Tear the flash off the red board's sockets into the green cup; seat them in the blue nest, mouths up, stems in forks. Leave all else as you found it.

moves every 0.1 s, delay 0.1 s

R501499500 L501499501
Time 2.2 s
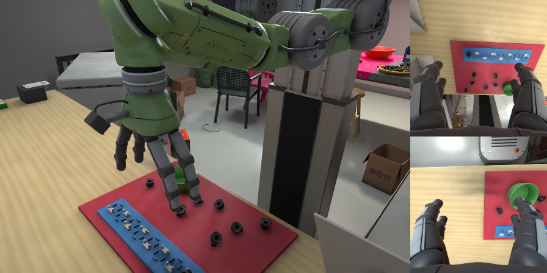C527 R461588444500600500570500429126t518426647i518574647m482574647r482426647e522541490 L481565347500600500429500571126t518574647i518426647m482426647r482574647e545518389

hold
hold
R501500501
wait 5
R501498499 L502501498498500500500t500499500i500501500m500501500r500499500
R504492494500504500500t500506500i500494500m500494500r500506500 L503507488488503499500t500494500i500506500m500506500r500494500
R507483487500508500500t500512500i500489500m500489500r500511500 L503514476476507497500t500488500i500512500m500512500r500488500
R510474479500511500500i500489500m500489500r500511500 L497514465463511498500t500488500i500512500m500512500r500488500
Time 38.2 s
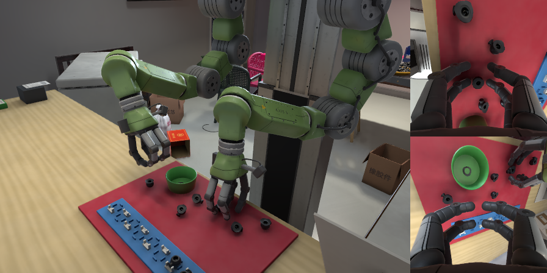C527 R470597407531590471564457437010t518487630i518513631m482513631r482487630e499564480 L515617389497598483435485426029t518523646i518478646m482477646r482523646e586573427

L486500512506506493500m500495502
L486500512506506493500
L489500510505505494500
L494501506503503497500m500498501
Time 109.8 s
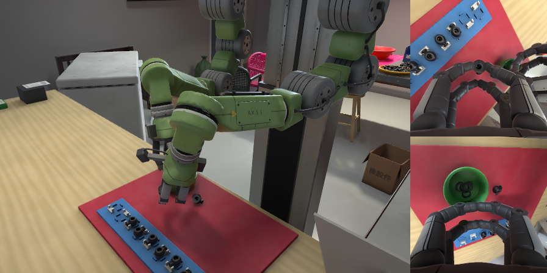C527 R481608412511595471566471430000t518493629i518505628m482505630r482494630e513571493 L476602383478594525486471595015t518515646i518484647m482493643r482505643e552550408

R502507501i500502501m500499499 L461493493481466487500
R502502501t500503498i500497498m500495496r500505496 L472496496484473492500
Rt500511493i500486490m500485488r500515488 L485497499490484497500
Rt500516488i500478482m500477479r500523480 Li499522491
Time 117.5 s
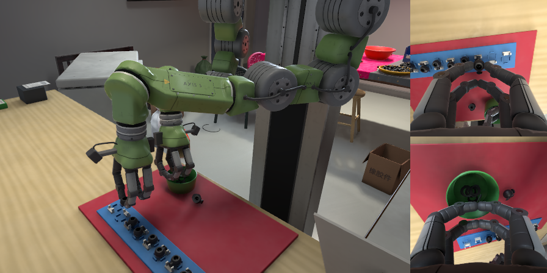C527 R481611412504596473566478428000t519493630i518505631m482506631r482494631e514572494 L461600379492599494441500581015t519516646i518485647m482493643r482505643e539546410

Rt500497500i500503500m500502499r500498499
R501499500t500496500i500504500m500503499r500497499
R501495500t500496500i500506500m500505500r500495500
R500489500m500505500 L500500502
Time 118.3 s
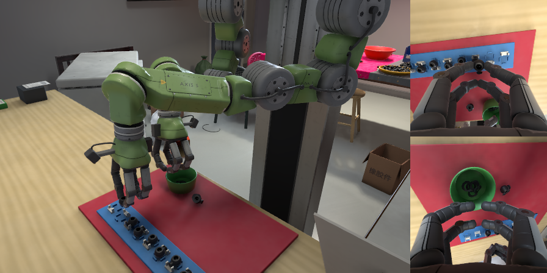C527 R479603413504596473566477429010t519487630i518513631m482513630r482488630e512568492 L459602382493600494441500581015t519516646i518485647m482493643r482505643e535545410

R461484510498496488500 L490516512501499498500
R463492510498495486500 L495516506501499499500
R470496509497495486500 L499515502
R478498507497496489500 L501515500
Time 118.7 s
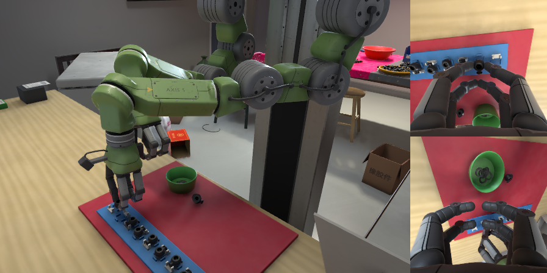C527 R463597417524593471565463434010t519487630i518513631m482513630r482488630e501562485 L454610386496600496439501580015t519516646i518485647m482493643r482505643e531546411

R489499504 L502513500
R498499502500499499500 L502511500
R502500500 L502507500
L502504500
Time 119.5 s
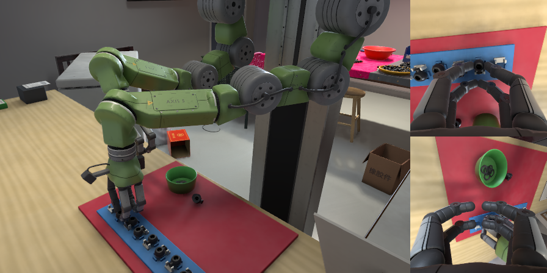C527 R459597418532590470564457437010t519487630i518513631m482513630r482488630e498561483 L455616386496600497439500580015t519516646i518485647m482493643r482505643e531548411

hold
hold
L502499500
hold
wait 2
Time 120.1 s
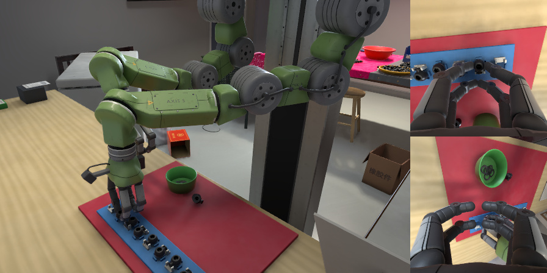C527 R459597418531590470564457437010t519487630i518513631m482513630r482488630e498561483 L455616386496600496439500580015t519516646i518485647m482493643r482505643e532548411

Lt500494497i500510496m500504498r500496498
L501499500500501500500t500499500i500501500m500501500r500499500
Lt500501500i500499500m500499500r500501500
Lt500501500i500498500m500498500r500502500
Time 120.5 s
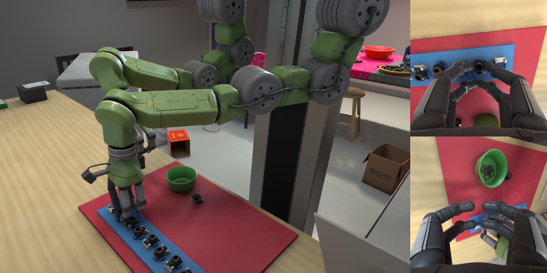C527 R459597418531590470564457437010t519487630i518513631m482513630r482488630e498561483 L455616386496600497440500580017t519517647i518483647m482492644r482505643e531548411

Lt500502500i500498500m500498500r500502500
Lt500502500i500497500m500497500r500503500
Lt500507500i500493500m500491502r500511502
L502497500500499500500t500505499i500492499m500489502r500513502
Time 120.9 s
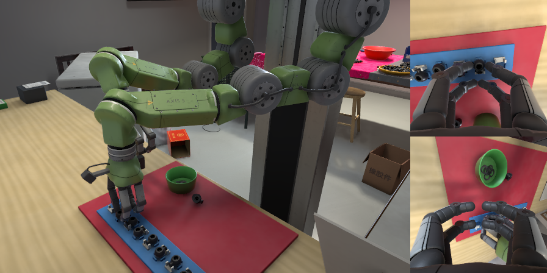C527 R459597418531590470564457437010t519487630i518513631m482513630r482488630e498561483 L455616386496600497440500580021t519519647i518482647m482490644r482508643e531548411

L502494500t500503500m500490503r500512503
L502490500i500493500m500493502r500508502
L506481502i500496500m500496501
L512474504500502500500i500501500
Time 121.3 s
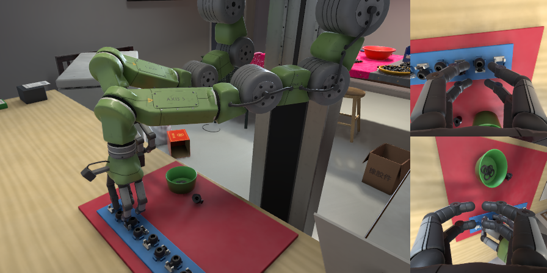C527 R459597418532590470564457437010t519487630i518513631m482513630r482488630e498561483 L455613386496600497439500580033t519524647i518474646m482479647r482521646e532546411

L527476508501510499500i500503500e522500506
R503499499 L543482511502519497500r500501500e533507508
R508499493 L553489512503528496500
R513499488 L556494513504534495500
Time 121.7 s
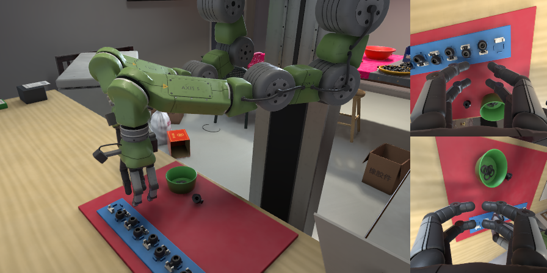C527 R459597418532590470564457437010t519487630i518513631m482513630r482488630e498560483 L468604390497600499456500590031t519523647i518476646m482477647r482522646e546548414

R511499491 L556499512505537495500
L554502512506538495500
L548506510506539496500
R500500501 L540510508506538497500
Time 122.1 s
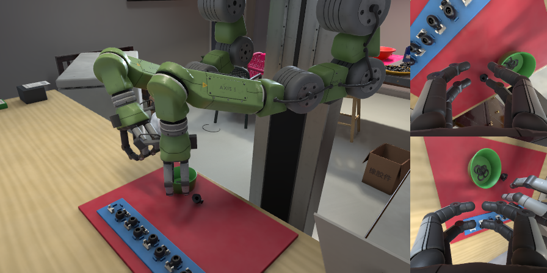C527 R463597414531590470564457437010t519487630i518513631m482513630r482488630e499561482 L491604395503600505507495600031t519523647i518477646m482477647r482523646e562551418

L527515505506532497500
L514517502505525498500
L505512500503515499500
hold
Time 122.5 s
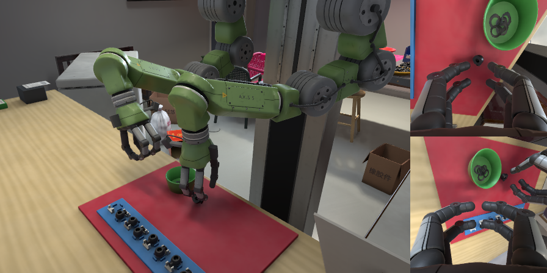C527 R463597414531590470564457437010t519487630i518513631m482513630r482488630e498561482 L500610397509599510547487587031t519523647i518477646m482477647r482523646e566554419

hold
hold
L501502501501499500500t500503500i500497500m500497500r500503500
L501505501t500504500i500496500m500496500r500504500
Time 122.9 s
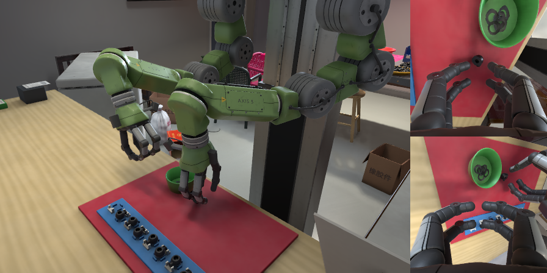C527 R463597415531590470564457437010t519487630i518513631m482513630r482488630e498561483 L500610396509599510549487586031t519523647i518477646m482477647r482523646e566554419

L501507501m500496500
L501509500
Re500499500 L501511500e499510500
L501511501
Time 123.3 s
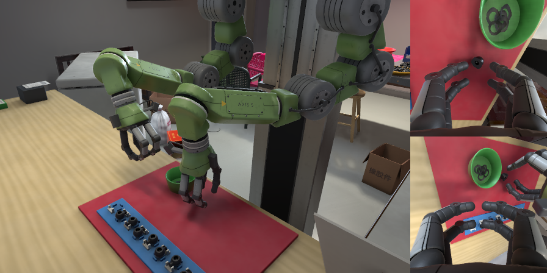C527 R463597414531590470564457437010t519487630i518513631m482513630r482488630e499561483 L500614397510599511549486586038t519527647i518473646m482473647r482526646e566557419

L501509501
L500505500
L500502500500500500500
hold
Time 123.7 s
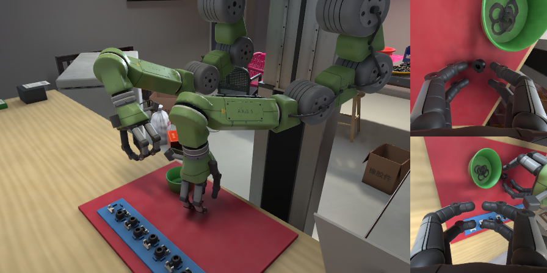C527 R463597415531590470564457437010t519487630i518513631m482513630r482488630e499561483 L500617397509599511548486586038t519527647i518473646m482473647r482527646e566559419

hold
hold
L502500502t500494500i500505500m500506500r500495500
Lt500488500i500510500m500511500r500489500
L502500503t500488500i500511500m500512500r500488500
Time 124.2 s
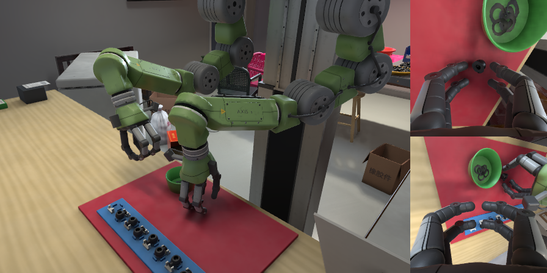C527 R463597414531590470564457437010t519487630i518513631m482513630r482488630e499561483 L501617397510599511548486586034t519525647i518475646m482475647r482525646e566559419

L502500503t500498500i500502500m500502500r500498500
L502500503t500497498i500506498m500506498r500495498
Lt500493496i500510496m500509496r500492496
Lt500489496i500514495m500514495r500486495
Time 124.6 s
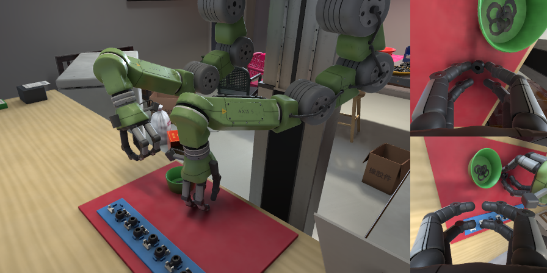C527 R463597415531590470564457437010t519487630i518513631m482513630r482488630e499561483 L501618398510599511548486586020t519518646i518482646m482484646r482517646e567559420

L501500501
Lr500494498
L501499501498500500500
L501497502491500499500
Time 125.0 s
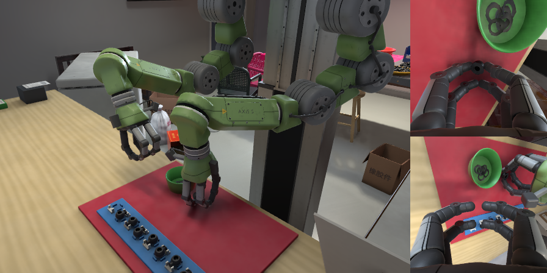C527 R463597414531590470564457437010t519487630i518513631m482513630r482488630e499561483 L501618398510599511548486586017t519516646i518483645m482494643r482507642e567559420

L500496504483500498500
L500497505479500497500
L500498505480500497500
L500500503487500498500
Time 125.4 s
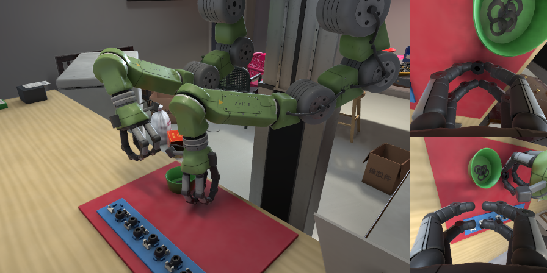C527 R463597415531590470564457437010t519487630i518513631m482513630r482488630e499561483 L501617399513598487548505587017t519516646i518483645m482494643r482507642e568560423

L501501501
hold
hold
L501500500
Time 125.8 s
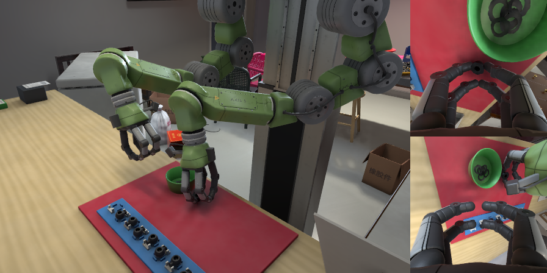C527 R462597414531590470564457437010t519487630i518513631m482513630r482488630e498561482 L501617399514597479548511587017t519516646i518483645m482494643r482507642e568560424

hold
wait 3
L500500501
hold
hold
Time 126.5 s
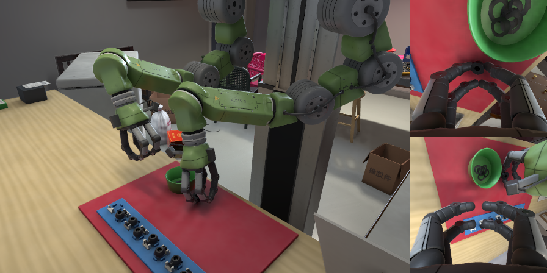C527 R463597414531590470564457437010t519487630i518513631m482513630r482488630e499561483 L501617399514597479548511587017t519516646i518483645m482494643r482507642e568560424

hold
Lt500496499i500506499m500501500r500499500
L501500500500501500500t500501500i500501500m500501500r500499500
Li500499500m500499500r500501500
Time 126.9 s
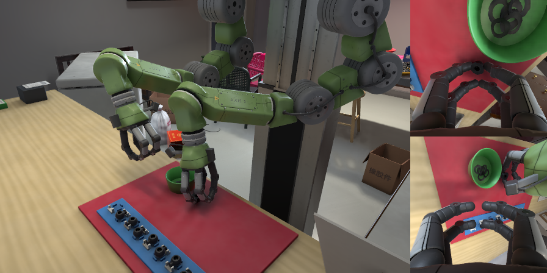C527 R463597415531590470564457437010t519487630i518513631m482513630r482488630e499561482 L501617399514597479549511586018t519516646i518482646m482493643r482507643e568560424

Lt500502500i500499500m500498500r500502500
Lt500503500i500498499m500497500r500503500
Lt500504500i500498499m500497500r500503500
L501499501t500506500i500496499m500496500r500504500
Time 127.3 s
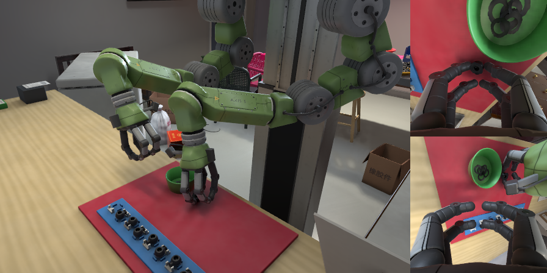C527 R463597415531590470564457437010t519487630i518513631m482513630r482488630e499561483 L501617399514597479549511586022t519517645i518480645m482491643r482510643e568561424

L501499500501500501500t500506501i500498500
L502500499508503506500i500500501
L503501497515506511500t500501500i500502500
L503501496518507514500m500499500r500501500
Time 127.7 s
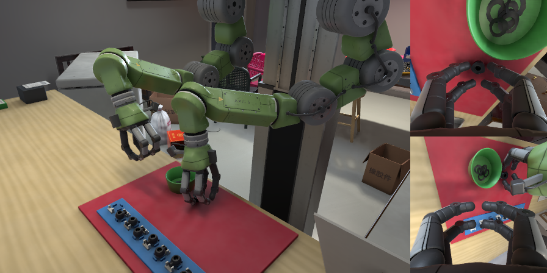C527 R462597415532590470564457437010t519487630i518513631m482513630r482488630e499561483 L501617399506599490552506585029t519523646i518478646m482488643r482512643e572561424

L502501496517507514500t500499500i500501500m500493502r500506502
L501501498510504510500t500500501i500499501m500492503r500508503
L501502500m500492503r500508503
Lm500494502r500506502
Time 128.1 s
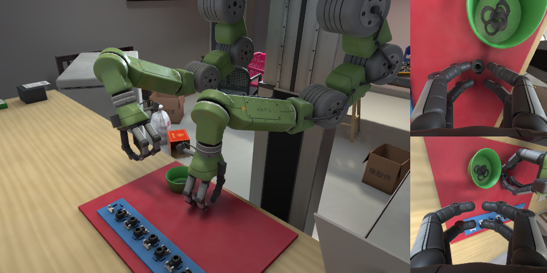C527 R463597414531590470564457437010t519487630i518513631m482513630r482488630e498561483 L501618398491599506557500582028t519522646i518478646m482481645r482519645e577563424

L500500500500500500500i500499500
Lm500496501
Lm500496501r500503501
Lm500495501r500503501
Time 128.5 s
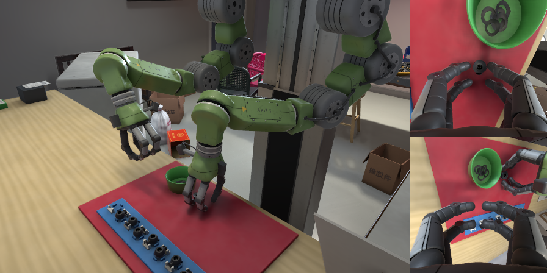C527 R463597415531590470564457437010t519487630i518513631m482513630r482488630e498561482 L501618398492599506557500582029t519522647i518477646m482480646r482521646e577563424

Rt500498500i500502500m500502500r500497500 Lt500498500i500502500m500499501r500501501
Rt500496500i500504500m500504500r500496500 L501501501500501500500t500495500i500507500m500503501r500497501
L502500501i500504500
Lt500495500i500504500m500504500r500496500
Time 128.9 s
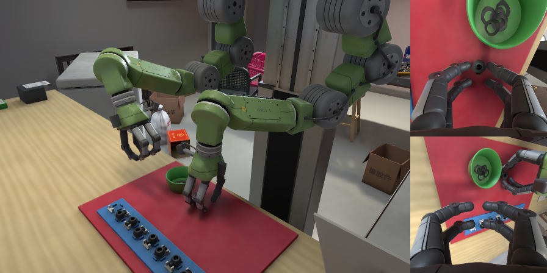C527 R463597415531590470564457437016t519484630i518516631m482516630r482485630e498561482 L501618398492599506558500582021t519519647i518481646m482479647r482520647e577563424

Ri500501500 Lt500495500i500504500m500506500r500495500
Lr500495500
Lt499500500i500499500m500506500
Lt500494497i500508497m500508497r500494497
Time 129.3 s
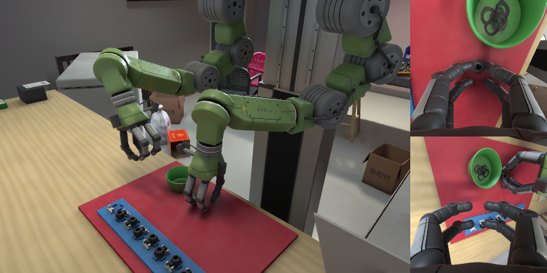C527 R463597414531590470564457437018t519483630i518517631m482517630r482484630e498561483 L501618398491599506558500582018t519516647i518482647m482482647r482515647e577563424

Lt500483492i500523489m500522489r500480490
L501498501t500475487i500535481m500531482r500470482
L501493501t500478490i500532484m500524487r500476487
L501486501m500518490r500482490
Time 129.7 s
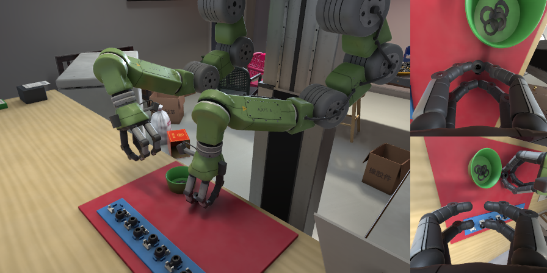C527 R463597414531590470564457437018t519483630i518517631m482517630r482484630e498561483 L501617398492599506558500582014t518514646i518484646m482494642r482504641e577563424

R502499499 L500480501501499500500t500480490i500530485m500517491r500484491e497494499
R508499493e500499499 L496474501508495503500t500481491i500529486m500516492r500484492e494496496
R515499486 L490472502516491507500i500528487r500485492e492496493
R523500477e502501497 L484481504525487509500t500482492i500527488m500515493r500486493e490497489
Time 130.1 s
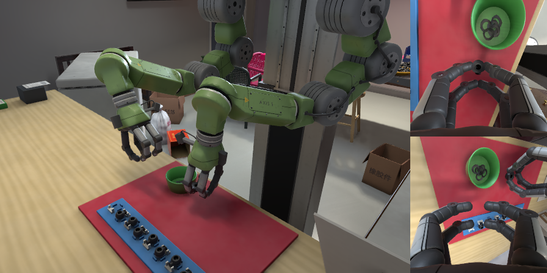C527 R466597412532590470564457437018t519483630i518517631m482517630r482484630e499561482 L499607399486598516552493585014t519514646i518484646m482494642r482504642e575561422

R528500472e503499496 L479491505531484510500i500526488m500514493e489499486
R527499475 L480497505531485508500t500483493m500513494r500487494
R521500481 L484500504526488506500i500525489r500488494
R514504490 L492501503515493504500t500484493i500524489m500512494r500489494
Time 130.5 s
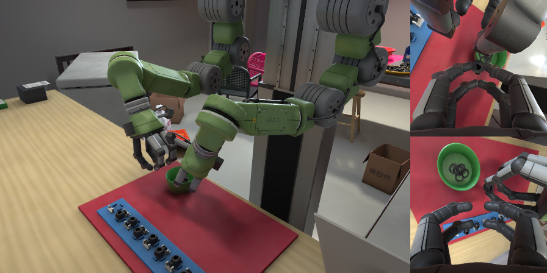C527 R476597401531590471564457436018t519483630i518517631m482517630r482484630e501561479 L490604402469581550537462585015t519514646i518484646m482494642r482505642e571560417

R510508496 Lt500485493i500522490m500510495r500490495
R508509500 L500499502t500486494i500521491m500509496r500492496
R506507501 Lt500487494i500520492m500508496
R504504501 L500500501500500500500t500487495i500519493m500507497r500493497
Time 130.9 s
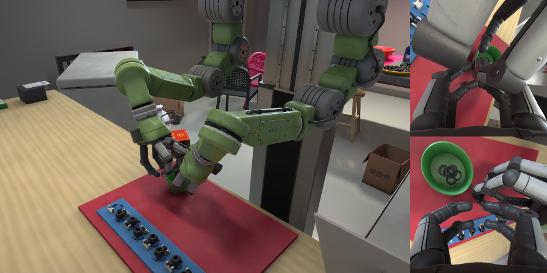C527 R479601400531590470564457437018t519483630i518517631m482517630r482484630e503563479 L489604402467578553536459584015t519514646i518483646m482494643r482505642e571560416

hold
R500500500 L501500500t500488495r500494497
Li499518493m500506497
Rt500503500i500497499m500498500r500502500 Lt500489496i499517494m500505498r500495498
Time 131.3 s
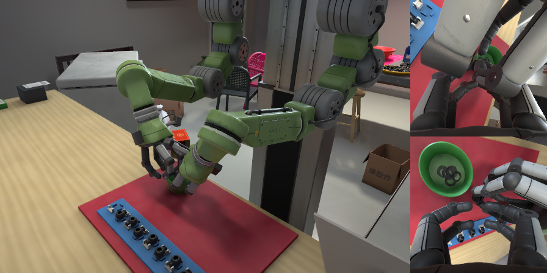C527 R479601400531590470564457437018t519483630i518517631m482517630r482484630e503564479 L489605402467578553535458584015t519514647i518483646m482493643r482505643e571561416

R501499500t500505500i500495499m500495500r500505500 Li499516494m500504498r500496498
R501500499t500505500i500495500 Lt500490496i499516494
R501501499t500504500i500495500m500495500r500505500 Li499515494
R502501500t500503500i500495500m500495500r500505500 Lt500490496m500503499r500497499
